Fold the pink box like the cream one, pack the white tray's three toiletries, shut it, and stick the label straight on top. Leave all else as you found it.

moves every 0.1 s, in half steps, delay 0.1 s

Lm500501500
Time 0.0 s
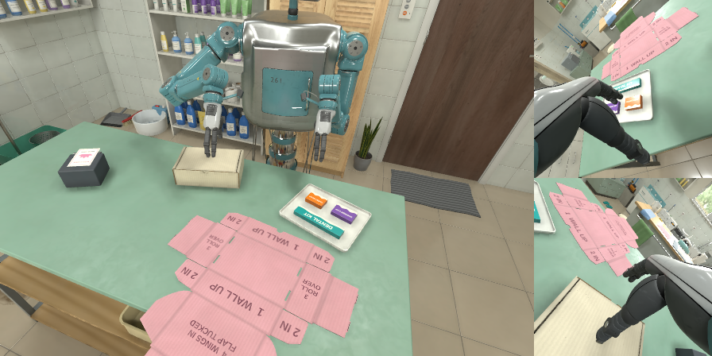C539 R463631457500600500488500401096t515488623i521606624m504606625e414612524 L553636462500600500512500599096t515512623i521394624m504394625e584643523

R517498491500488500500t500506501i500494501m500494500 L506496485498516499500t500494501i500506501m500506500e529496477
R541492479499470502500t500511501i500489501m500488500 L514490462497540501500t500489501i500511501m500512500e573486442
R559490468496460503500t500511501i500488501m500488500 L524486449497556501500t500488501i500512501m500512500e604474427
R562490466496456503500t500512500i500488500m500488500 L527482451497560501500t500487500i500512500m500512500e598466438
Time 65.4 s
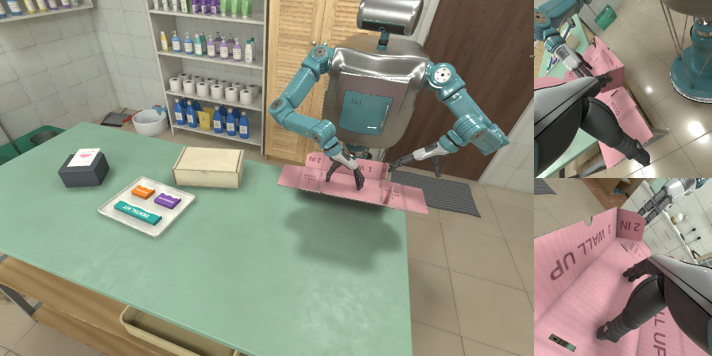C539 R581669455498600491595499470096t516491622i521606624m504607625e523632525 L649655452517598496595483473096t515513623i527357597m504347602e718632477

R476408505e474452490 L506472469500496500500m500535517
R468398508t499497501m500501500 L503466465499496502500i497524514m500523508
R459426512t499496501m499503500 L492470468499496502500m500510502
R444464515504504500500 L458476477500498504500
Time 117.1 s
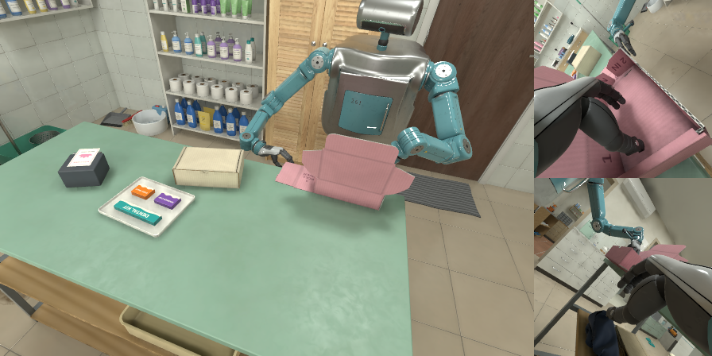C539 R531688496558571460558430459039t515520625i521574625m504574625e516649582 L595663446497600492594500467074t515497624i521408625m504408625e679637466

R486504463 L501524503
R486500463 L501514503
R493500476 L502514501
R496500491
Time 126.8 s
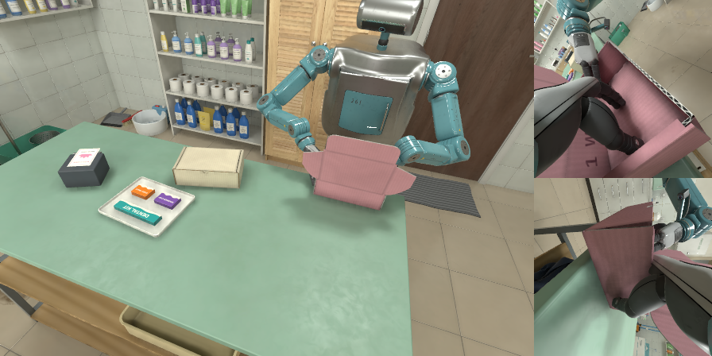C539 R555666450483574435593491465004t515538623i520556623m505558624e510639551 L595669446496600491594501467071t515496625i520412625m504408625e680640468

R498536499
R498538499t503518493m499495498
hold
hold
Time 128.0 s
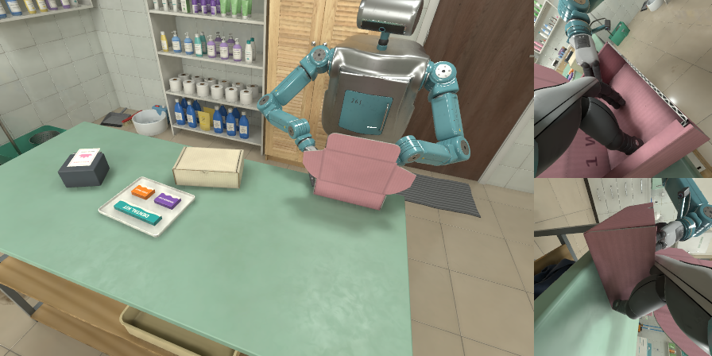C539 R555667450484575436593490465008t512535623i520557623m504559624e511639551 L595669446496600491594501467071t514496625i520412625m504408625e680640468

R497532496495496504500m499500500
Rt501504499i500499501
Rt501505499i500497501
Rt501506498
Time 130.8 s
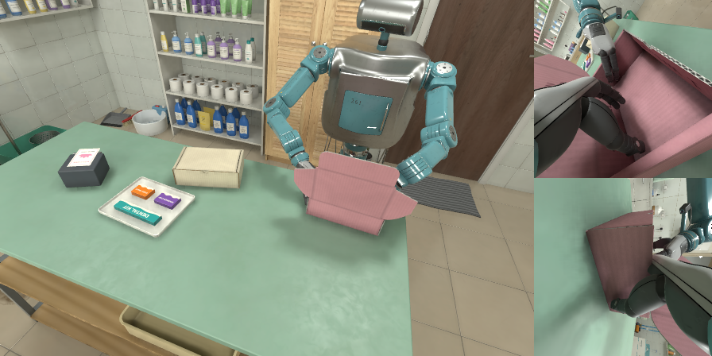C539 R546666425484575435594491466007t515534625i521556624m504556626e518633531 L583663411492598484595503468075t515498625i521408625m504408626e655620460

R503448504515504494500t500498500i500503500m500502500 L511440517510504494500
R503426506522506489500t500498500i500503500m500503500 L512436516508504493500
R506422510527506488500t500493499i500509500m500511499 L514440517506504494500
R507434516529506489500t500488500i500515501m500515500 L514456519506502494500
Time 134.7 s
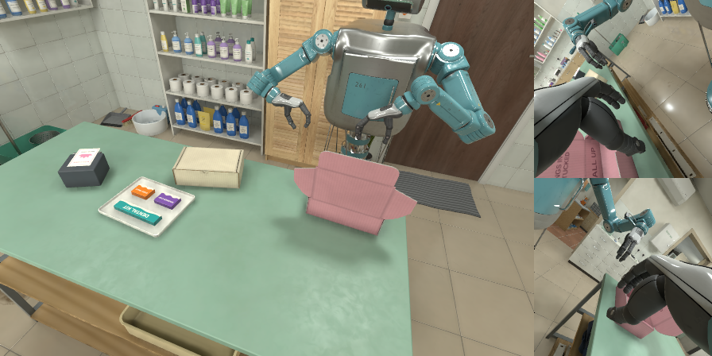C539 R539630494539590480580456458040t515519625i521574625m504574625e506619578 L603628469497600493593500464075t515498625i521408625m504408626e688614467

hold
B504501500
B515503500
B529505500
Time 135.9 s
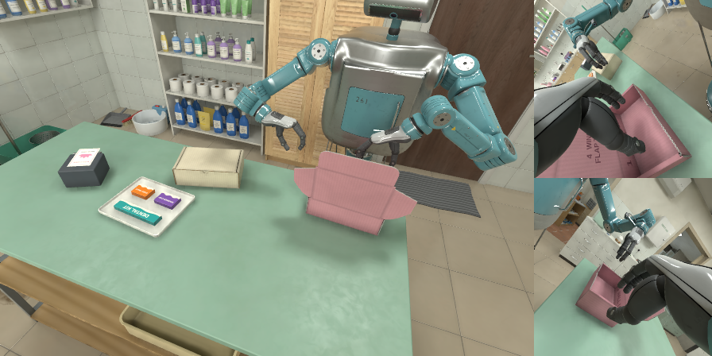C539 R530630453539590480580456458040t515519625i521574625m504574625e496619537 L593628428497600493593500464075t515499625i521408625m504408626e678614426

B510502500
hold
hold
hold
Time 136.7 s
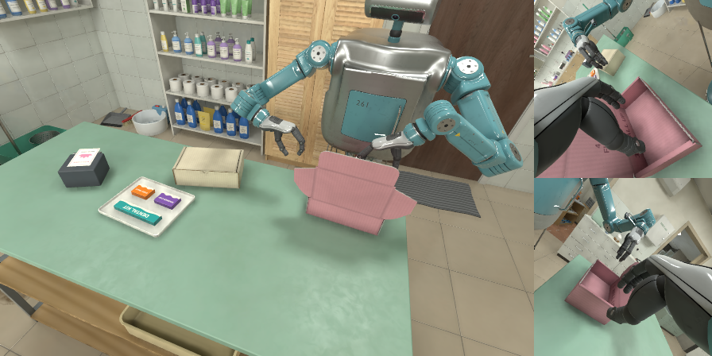C539 R529630447539590479580456458040t515519625i521574625m504574625e495619531 L592628422497600492593500464075t515498625i521408625m504408626e677614420

hold
R470520467496492491500 L495526502
R442540436493482480500 L490550506
R439544425492480477500 L488562505
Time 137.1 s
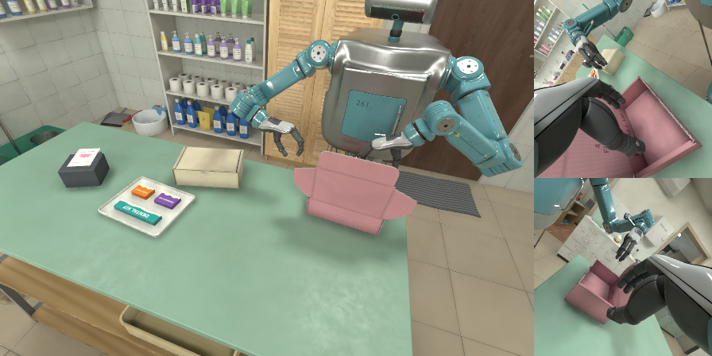C539 R526631445541589479579454460040t515519625i521574625m504574625e496620527 L592630422497600492593500464075t515498625i521408625m504408626e677615420

R449538431492484482500 L491562504
R461530439492488486500 L493562505
R468524443495492493500 L495566504
R478518444497496496500 L497574501
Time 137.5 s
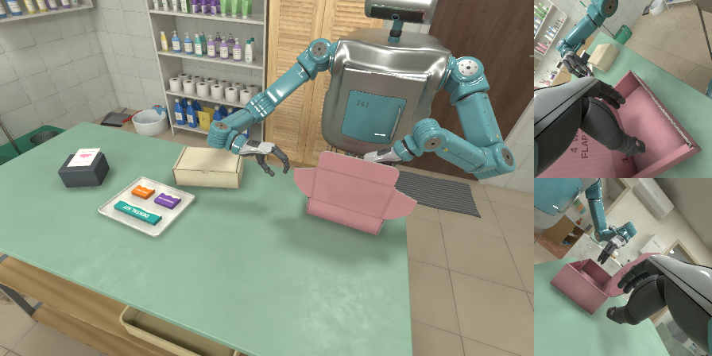C539 R516639430557580480575440473040t515519625i521574625m504574625e501619504 L589643423497600493593500464075t515498625i521408625m504408626e678621424

R490512449 L500580500
R504506456 L500576500
R511504463501500503500 L500570500
R520504472 L499556502
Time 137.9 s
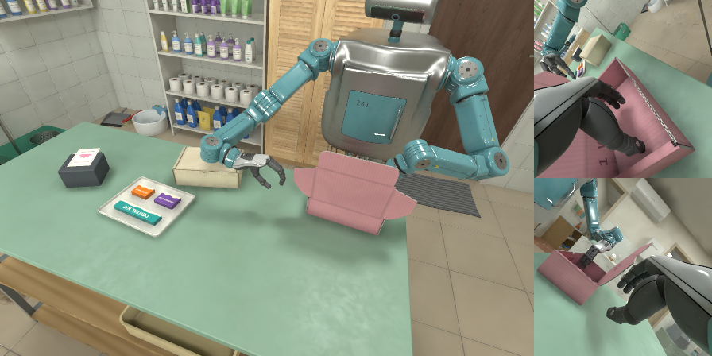C539 R514642419559578481574438476040t515519625i521574625m504574625e505609487 L589660423497600493593500464075t515498625i521408625m504408626e680626429

R525500480 L500540500
R528500486 L500526500
R533500486 L500518500
R524502490 L502516501498500499500
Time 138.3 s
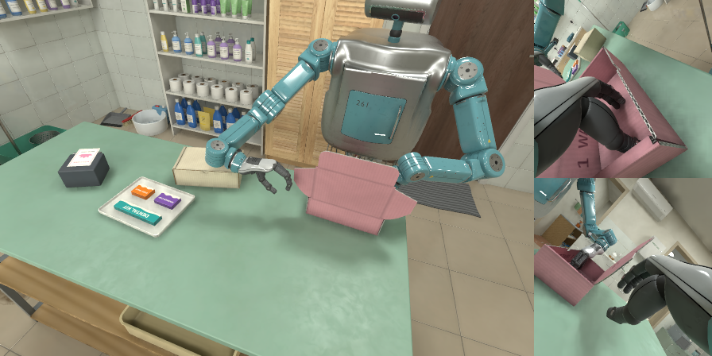C539 R518642415558579481575439475040t515519625i521574625m504574625e508608484 L589669423497600493593500464075t515499625i521408625m504408626e680629432

Li500498500
R499500497
hold
Li501497500
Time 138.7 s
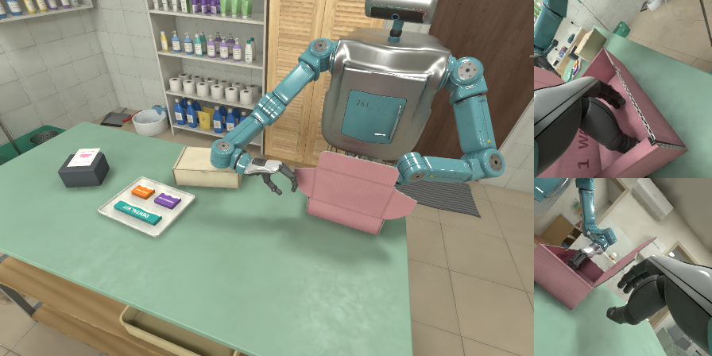C539 R522642413558579481575439475040t515519625i521574625m504574625e509611484 L589669424496600492593501464076t515500624i521409625m504408626e680629432

Lt501498500
R502500505
R506496526500504500500 Li501496500
R513494546500506500500
R520494555498508499500e480554590
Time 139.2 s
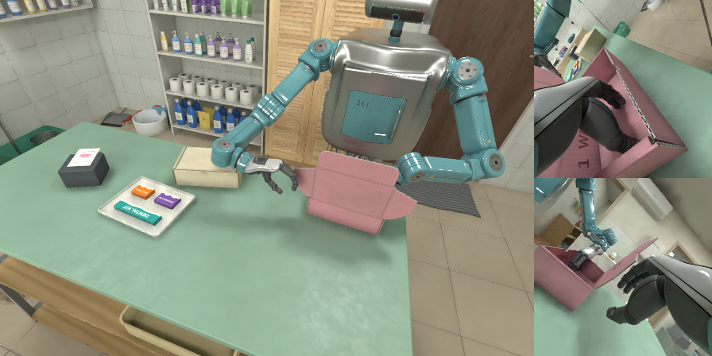C539 R522642414558579481575439475040t515519625i521574625m504574625e507615489 L589669423496600492593501464076t515499624i521409626m504408626e681629432

R525494550499508497500i501500500e485542585
R531494543501508498500 Lt500498500i500496499
R536496534500510500500i501501500
R543496526498512499500 Li500495499
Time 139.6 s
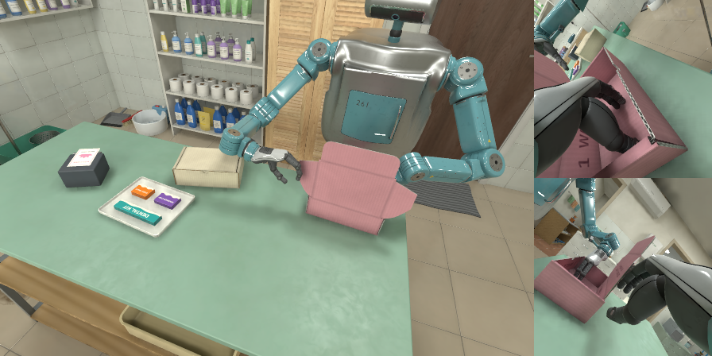C539 R527641425557579477573439470039t515519625i521573625m504574625e504624507 L589669423496600492593501464075t515499624i521409626m504408626e681629432

R548494517498514499500 Lt501497501
R551496508501516498500i501504501
R553496500501518498500i501505501 L503516499m500499500
R550498493498518499500i501506501 Lm500498500
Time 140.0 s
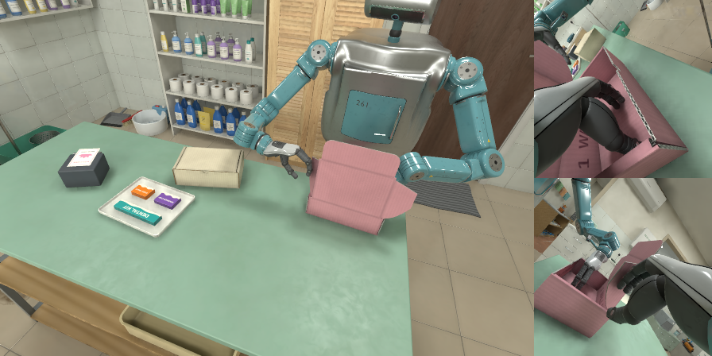C539 R537639430554579470569439462038t515519625i521571625m504574625e505630518 L588669424496600492593500464078t515500624i521405625m504409625e680629432

R540500490498516499500 Li500500501
R507500495500500500500i499500500m500505501 Lt501496500i500501501
R465502501502484501500i499498500 Li500502501m500498500
R422506489500474500500m500505501 Lt501496500
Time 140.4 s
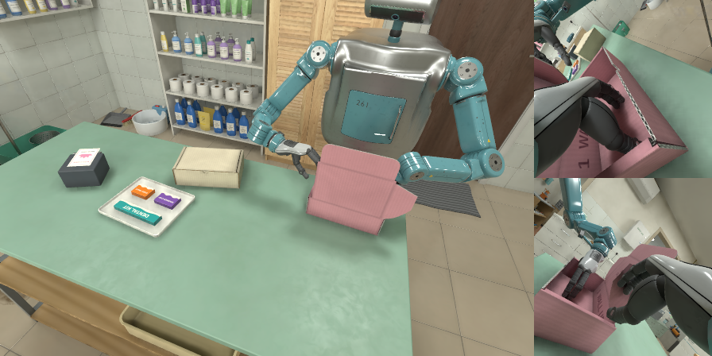C539 R544639429551579466565438456040t515519625i522577626m504572625e507633522 L589669423496600491593500464078t515499624i521404625m504408625e680629432

R399508476500472500500 Li501503500m500501500
R425504479500480500500m500501500 Li501504500m500501500
R466500491m500499500 Lt501495501i501505500
hold
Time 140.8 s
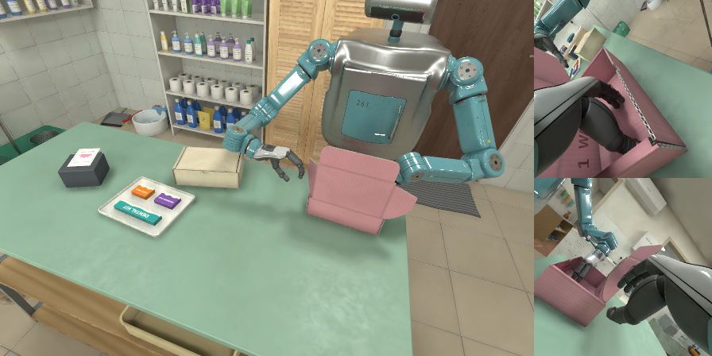C539 R527640427557578475571438468041t515519625i521575626m504576626e504625509 L588669423496600492593500464079t515500624i521405625m504408625e680629432

Rm500498500 Lt501494501i500506501
R500502500501500503500t500499500i500501500m500500499
R509496533505502512500t500493500i500506500m500506500 L504512500i500506501
R524488573511506522500t500488500i500512500m500512500 L504508500t501493501i500507501
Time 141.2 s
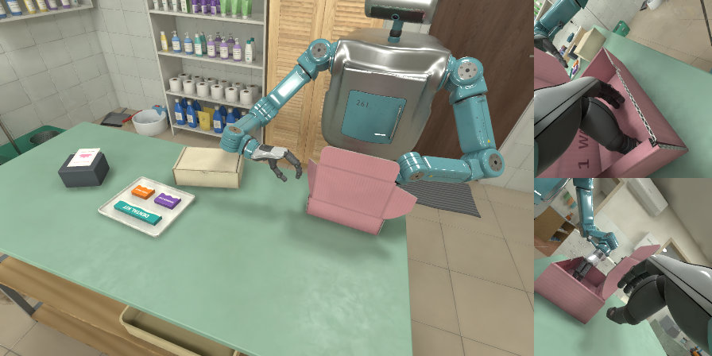C539 R527640427556579475572439468041t515519625i521575626m504575625e504625508 L588669423496600491593500464078t515500624i521405625m504408625e680629432

R534484592514508528500t501484500i500516499m500516500 L503498499
R535486581516506529500e466474586 L503486499i500507501
R533492560514502528500 L501466498t500499500
R531496535513500526500i500502500 L500442500t500503499i500498499
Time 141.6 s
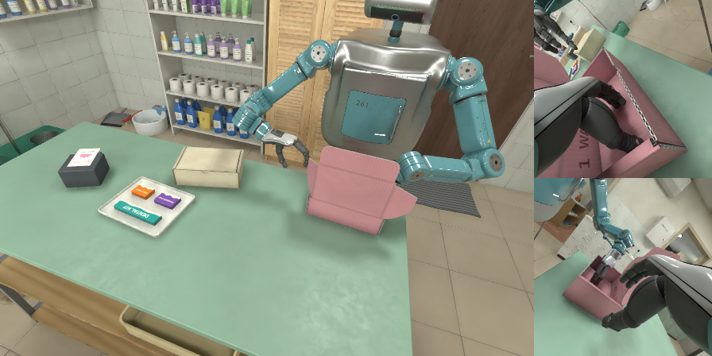C539 R532638443538590481581457459071t515504625i521590625m504590625e497623527 L589668424497600492593500464069t516494625i521411626m504408625e680629432

R531500515511498522500 L500416500t499504499i500496499
R537504500510494519500 L500390500
R533506493508494514500 L500400500t500502500i500498500
R518504496 L500448500
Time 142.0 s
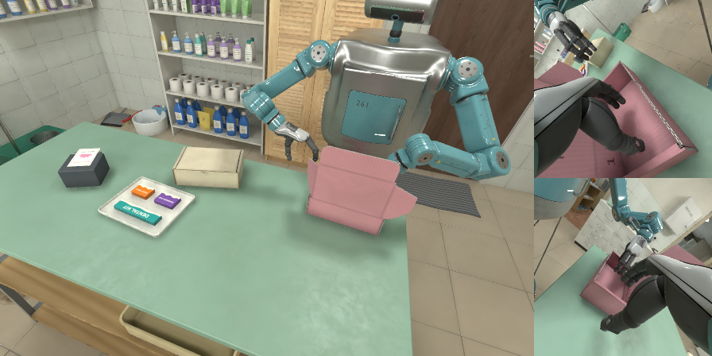C539 R538638448522597489587476458076t515501625i521592625m504592625e495619527 L589650423497600491593500464074t515497624i521409625m504408625e679623426

Lt500501500
L500500500
hold
hold
hold
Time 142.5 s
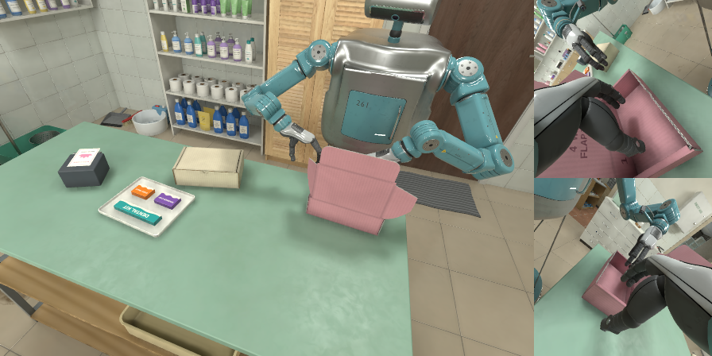C539 R540638448519598491588479458076t515501625i521592625m504592625e495619525 L589643423497600492593500464075t515499624i521408625m504408625e678621424

hold
R502500501
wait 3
R530506487503500506500 L570484477513500514500t500494500i500506500m500505500
R558510473506498515500 L639470456525500530500t500488500i500511500m500511500
R572508469507498516500 L653470447526500535500t500487500i500513500m500512500
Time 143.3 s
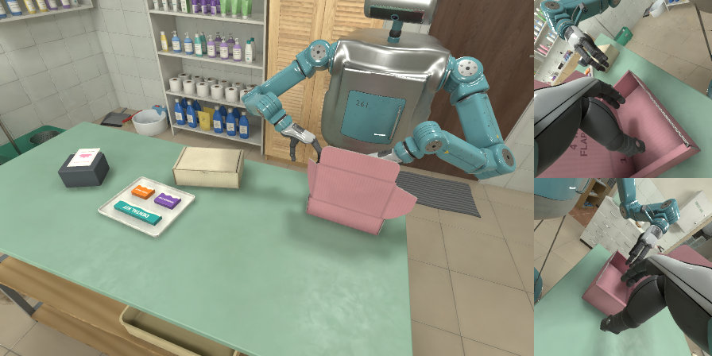C539 R542639447518598492589481458076t515501625i521592625m504592625e496620523 L594642422493600495593505464073t515497624i521409625m504409625e684620425

R566510472506500515500 L625480448524502534500t500488500i500512500m500512500
R557512472502500513500 L588492437522506535500t500498500i500502500m500501500
R554510468500500512500 L563502419519508536500t500494500i500504500m500501500
R551508466499502511500 L539508405517510532500t500499500m500504500
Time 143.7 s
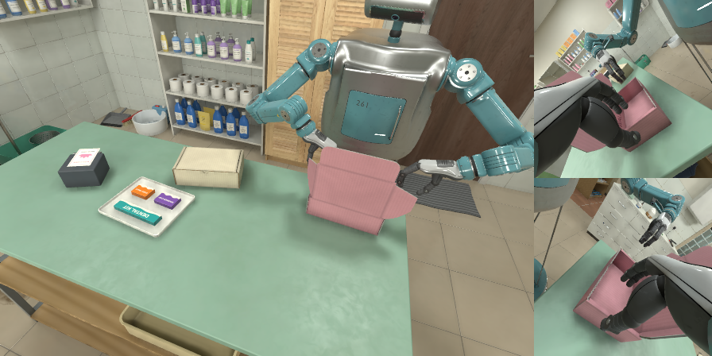C539 R556641441506600496591492458076t515501625i521592625m504592625e501623509 L620637411468594513587535466046t515484624i521423625m504422625e709617436

R543508469496502511500 L520510399512512527500t500497500m500505500
R532508475495500509500 L506510403510510524500t500498500i500502500m500501500
R525510480494500506500 L497510411506508517500t500492499i500505499m500501499
R518524485495500504500 L487510424503506511500t500499500i500501500m500501500
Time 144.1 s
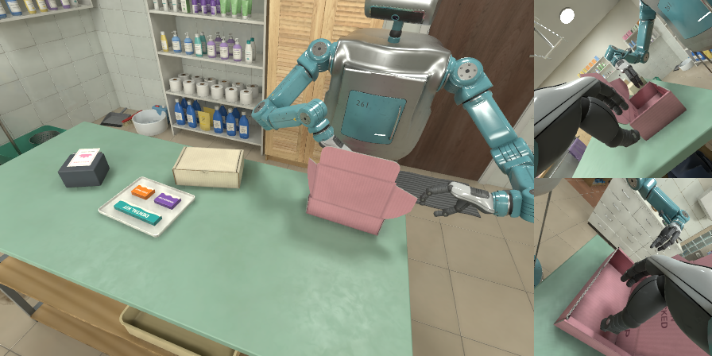C539 R566643434498600494591499458076t515501625i521592625m504592625e508624499 L625639391449582526574557465041t515481624i521426625m504425625e697619429

R508554493 L474508444502504505500i500499500
R503582499 L463506464500502500500
R499596502 L456504480
R499592502 L458504493
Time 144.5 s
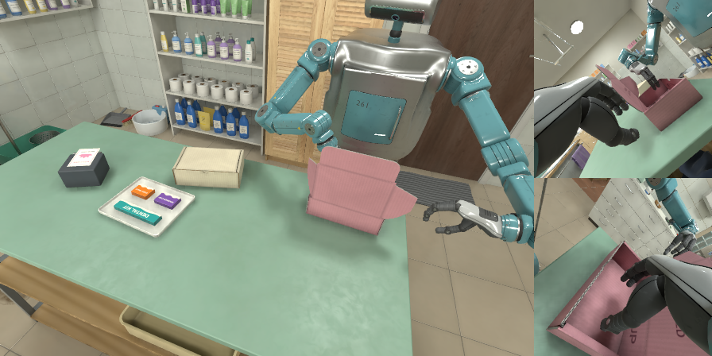C539 R568654432496600492591500458076t515501625i521592625m504592625e510627500 L620640378445578529569562464039t515480624i521427625m504426625e680612419

R500568500 L464502503
R500540500 L467500509
R500524500 L468500512
R500516500 L471500511
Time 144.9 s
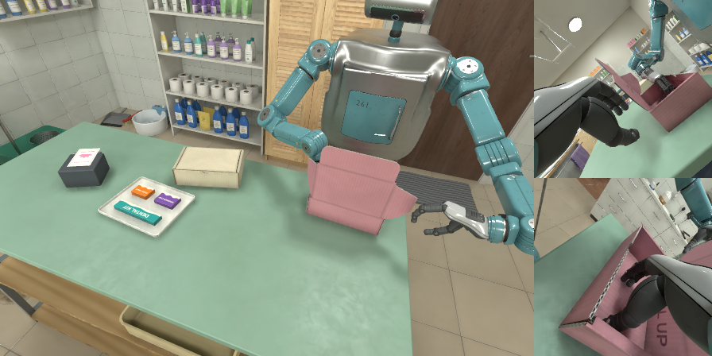C539 R568669432497600492591500458076t515501625i521592625m504592625e513632505 L612641378446579529570562463039t515480624i521426625m504426625e674612418

L483502506
L495502502
hold
Rt499502500i500502500
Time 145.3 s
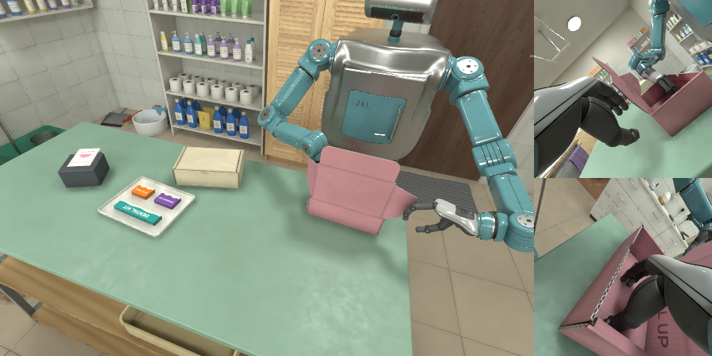C539 R568669432497600491591499458076t515500624i521591625m504592625e513632505 L608641380446579529570561463039t515480624i521426625m504426625e674614419

hold
Ri500503500
Rt499503500 L499502497
hold
R497516501i500503500 L499500497
hold
Rt499503500i500503500
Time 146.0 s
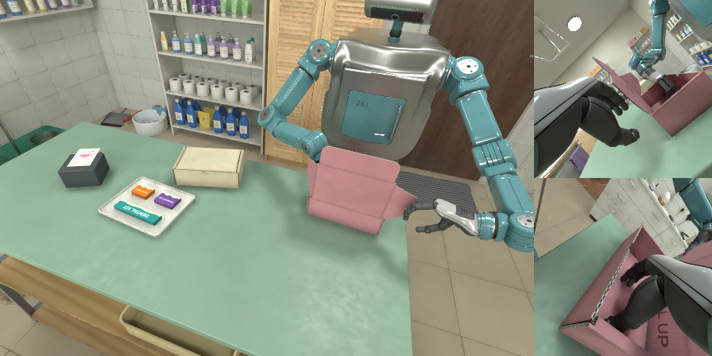C539 R568669432497600491591499458076t515501624i521591625m504592625e513632505 L608641380446579529570561463039t515480624i521426625m504426625e674614419

hold
Rt499503501i500503500 L508502514500498500500
L521500537500494500500
Rt499503501i500503500 L527500550500492500500e579540544
L522502551500492500500e572530543
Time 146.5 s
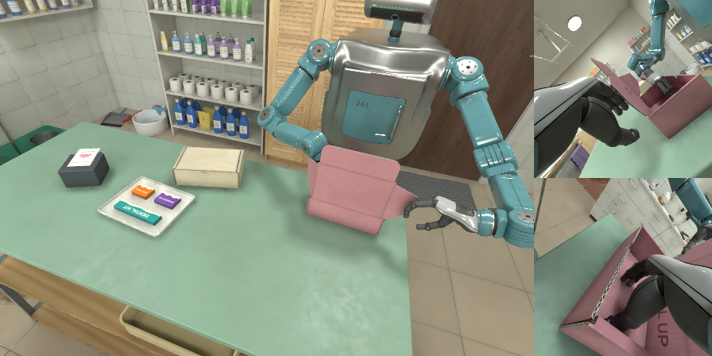C539 R568669432497600492591499458076t516501624i521592626m504592625e513632505 L610641384445579527571561465039t515480624i521426625m504426625e680618422

Rt498504500i500504500 L510502551502492501500
L501502548502490501500
L492500548501488503500i501498501
L482498545501486503500i501497501
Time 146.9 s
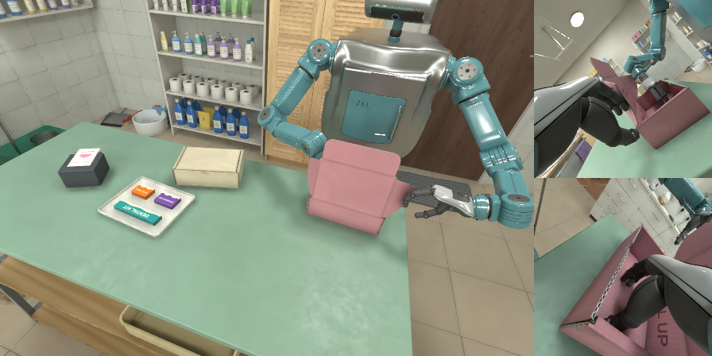C539 R568669432497600492591499458076t515501624i521592626m504592625e513632505 L613641393444579524573561469038t515480624i520428625m504426625e693624432

L473498540500484500500i501496501
Ri500504499 L466498536500482500500i501496501
L465500531502482501500i501495500
L467500523500484500500i500497500
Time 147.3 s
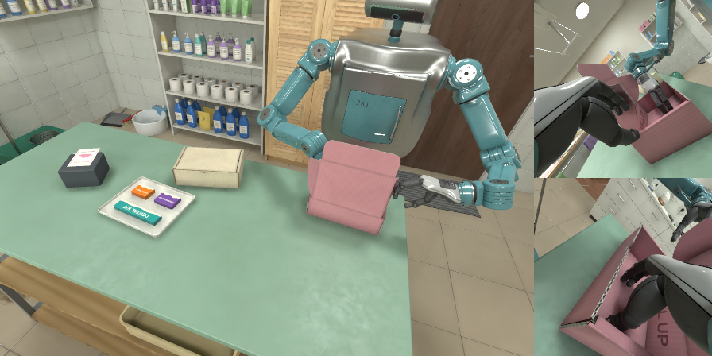C539 R568669432497600491591499458076t515501624i521592626m504592625e513632505 L608641403441579516576561479038t515480624i521427626m504427625e700628439

L488502505500496500500i500501500m500497501
L521502479500512500500m500496501
L544502442500524500500
L552502410500530500500
